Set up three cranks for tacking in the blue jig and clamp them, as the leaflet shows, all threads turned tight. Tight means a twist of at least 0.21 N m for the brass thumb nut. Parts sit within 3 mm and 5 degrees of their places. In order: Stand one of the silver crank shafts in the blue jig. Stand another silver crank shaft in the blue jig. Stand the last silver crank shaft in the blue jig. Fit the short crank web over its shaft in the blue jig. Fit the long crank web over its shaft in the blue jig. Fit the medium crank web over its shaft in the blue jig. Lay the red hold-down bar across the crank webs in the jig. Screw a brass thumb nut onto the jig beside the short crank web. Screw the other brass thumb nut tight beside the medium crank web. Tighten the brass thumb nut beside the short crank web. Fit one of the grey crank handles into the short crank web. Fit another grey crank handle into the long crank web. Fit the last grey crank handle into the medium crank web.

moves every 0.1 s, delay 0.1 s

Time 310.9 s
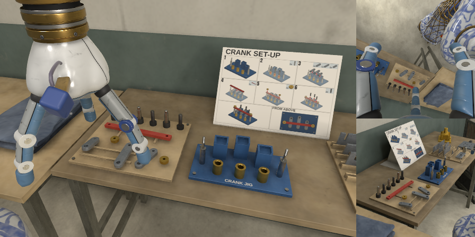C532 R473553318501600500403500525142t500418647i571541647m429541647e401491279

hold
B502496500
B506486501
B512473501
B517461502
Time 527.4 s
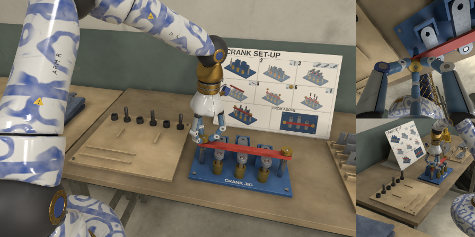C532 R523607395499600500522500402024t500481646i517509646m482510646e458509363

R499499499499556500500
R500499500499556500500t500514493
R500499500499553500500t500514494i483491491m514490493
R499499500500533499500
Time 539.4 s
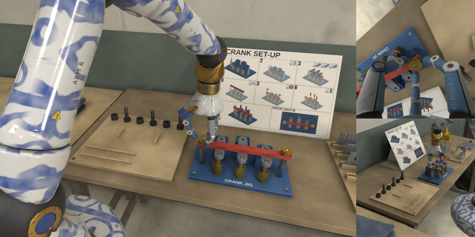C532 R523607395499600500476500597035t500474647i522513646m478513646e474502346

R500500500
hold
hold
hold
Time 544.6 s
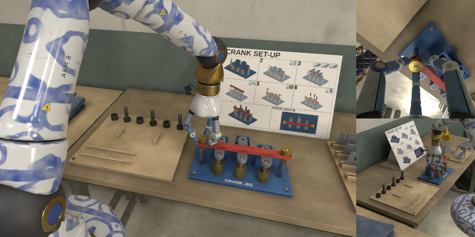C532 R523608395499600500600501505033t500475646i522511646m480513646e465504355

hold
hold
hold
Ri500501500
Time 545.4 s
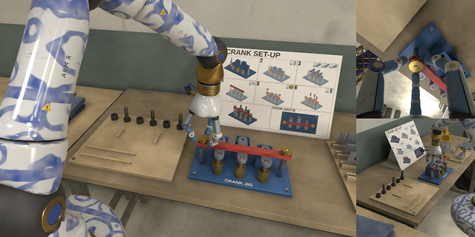C532 R523607395499600500600501504040t500473646i524514646m476514646e465504355

R514479496500495500500
R529482492500489500500
R545488488500478500500
R554493485500468500500
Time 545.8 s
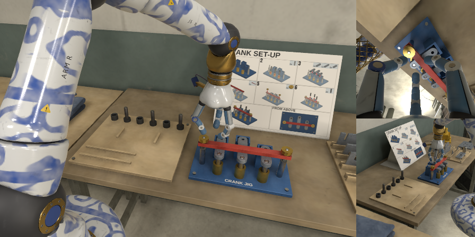C532 R532599393499600500599501517040t500473646i524514646m476514646e468503352

R557497484501461500500
R557499484501458500500
R557500484501458499500
R556502485501460499500
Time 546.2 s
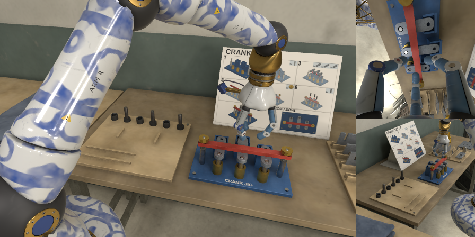C532 R556598387499600500573501568040t500473646i524514646m476514646e485511352

R550504486500468499500
R542506488500477499500
R528508492501486499500
R515510496
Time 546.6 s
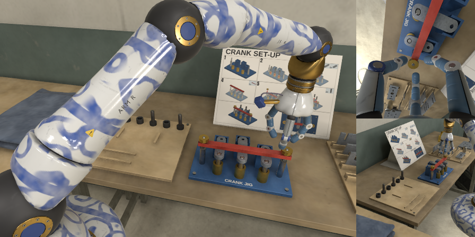C532 R577600382499600500539501592040t500473646i524514646m476514646e502523350

R506507499500499499500
hold
hold
hold
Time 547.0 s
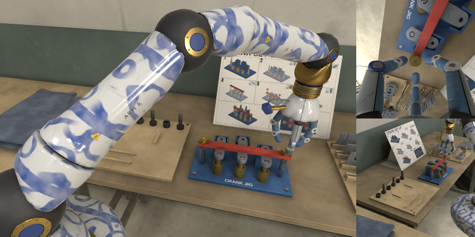C532 R579602381500600500536500593040t500473646i524514646m476514646e505526349

hold
hold
hold
hold
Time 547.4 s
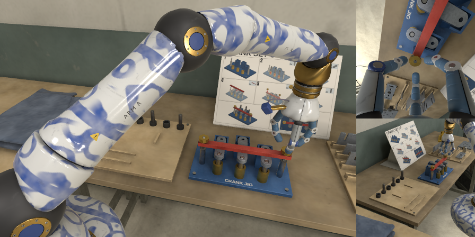C532 R579602381500600500536500593040t500473646i524514646m476514646e505526349

R499504500
R499509499
R499512499
R500511499
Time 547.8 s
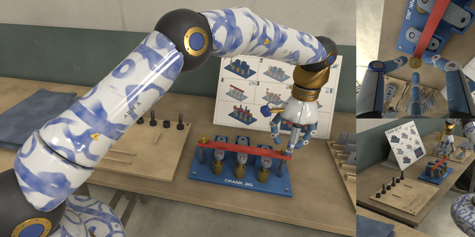C532 R579605381500600500536500593040t500473646i524514646m476514646e505526350

R500506500
hold
hold
hold
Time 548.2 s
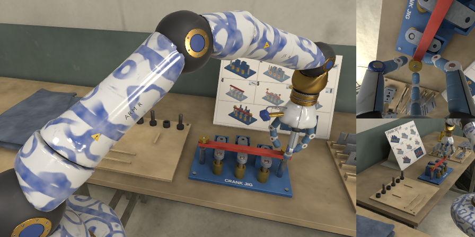C532 R579607381500600500536500593040t500473646i524514646m476514646e505527350

hold
R500500499t500505500i496498500m504497500
Rt500510500i491495500m509494500
Rt500510500i490495500m509494500
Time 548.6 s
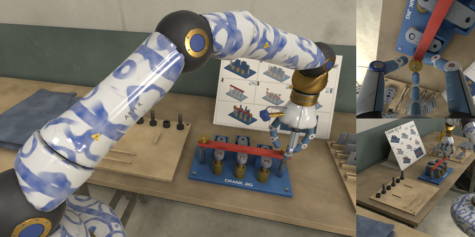C532 R579607381500600500536500593035t500475646i523513646m478513647e505527350

R500500500t500505498i493496497m507496497
Rt500512494i484491491m517490490
R500501500500501500500t500520489i475485483m526485482
Rt500521489i475485483m527485482
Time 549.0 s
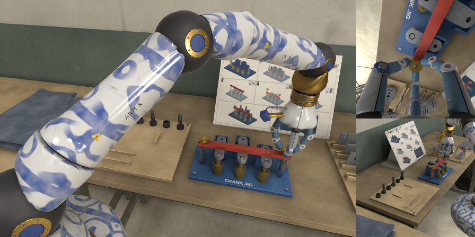C532 R579607381500600500536500593024t500481646i517510646m482510646e506527350

Rt500521489i475485483m527485482
hold
R500499500500503500500
R500499500500519500500
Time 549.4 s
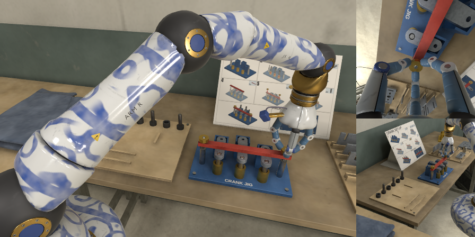C532 R579608381500600500538500593023t500481646i517510645m483510646e505527350

R500499500500535500500
R500499500500535500500
R499499500500528500500t500518490i474491485m520483485
R499499500500524500500t500521488i470491482m521480483
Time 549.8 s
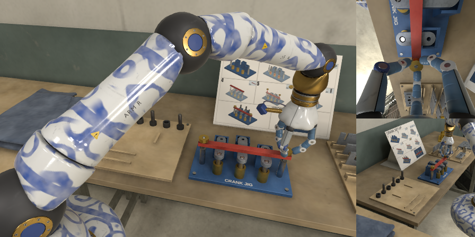C532 R579608380500600500573500569023t500481646i520506645m486513645e505528351

R500499500500524500500
R500499501500524499500
R500499500500524499500i470491483m521479483e496502507
R500499501500524500500
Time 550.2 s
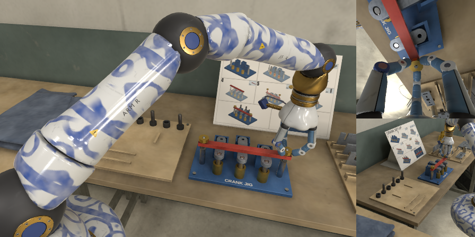C532 R579608380500600500592500539023t500481645i519507645m486512645e504528353

R500499501500523500500i469492482m520478483
R500499500500523500500
R500499500500523500500
R500499500500518500500
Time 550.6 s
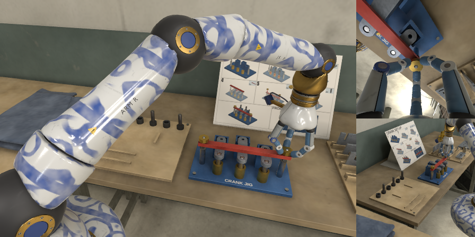C532 R579608381500600500600500506023t500481645i519507645m485511645e503529355

R500499500500512500500i469493482m520477482
R500499500500509500500
R500499500500508500500
R500499500500508499500
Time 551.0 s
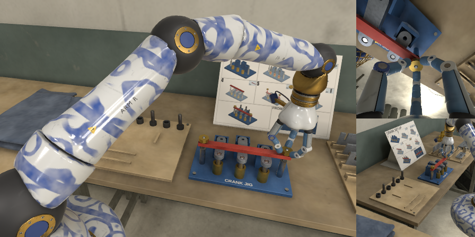C532 R579608381500600500599500489023t500481645i519507645m485511645e503530356

R500499500500508499500t501521488i468494482m519476482
R500499500500509500500
R501499500500509500500
R501499500500509500500
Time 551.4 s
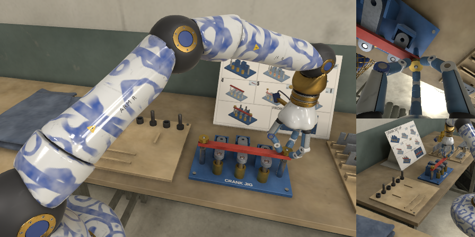C532 R579608381500600500597500477023t500481645i519508645m485511645e502530356

R500499500500509500500t501521488i468495482m519476482
R500499500500509500500
R500499500500508500500
R501499500500508500500
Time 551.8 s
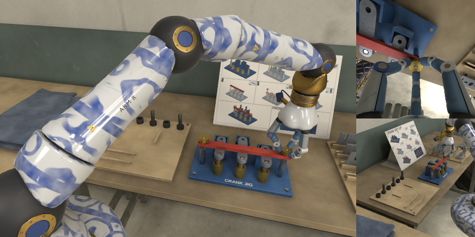C532 R579608381500600500594500466023t500481645i518508645m484511645e502530357

R501499500500509500500
R500499500500509500500t501521488i469495482m519475482
R500500500500497500500
hold
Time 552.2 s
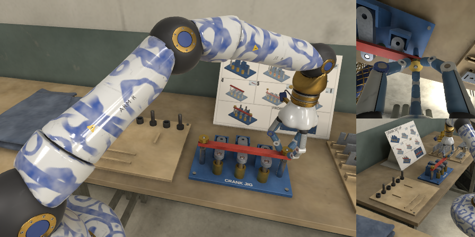C532 R579608381500600500591500458023t500481645i517510645m483509646e502530357

hold
Rt501521489i473491484m523479482
hold
Rt501521489i473489484m523480482
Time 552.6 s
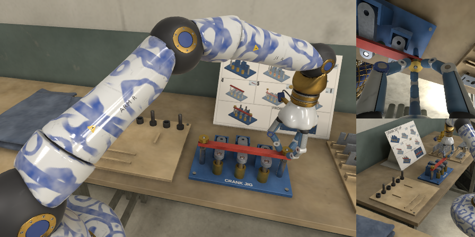C532 R579608381500600500593500464023t500481645i515512645m482507646e502530357

R500499499500499500500t500511495i486494493m513489493
R500499499500494500500t500500499i499500500m500499500
R500500499500491500500t500499500i500501500m499500500
R500500500500490500500t500499500i501501500m499501500
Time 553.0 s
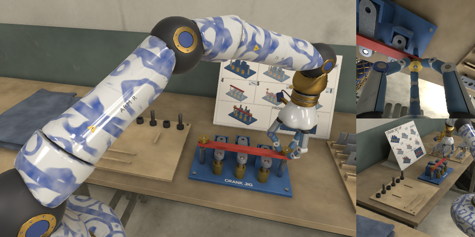C532 R579608381500600500595500469026t500479646i517512645m481508646e502530357

R499500500500489500500t500499500i501501500m498501500
R499500500500489500500t500498500i502501500m498501500
R500500500500492500500t500497500i503502500m497502500
R500500500500496500500
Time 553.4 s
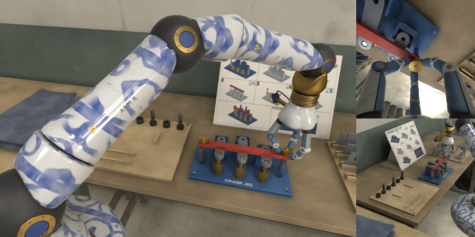C532 R579608381500600500599500485030t500477646i519514646m479509646e503530356

Ri502501500m497502500
Rt500498500i503500500m498503500
Ri503499501
Rt500498501m500503501
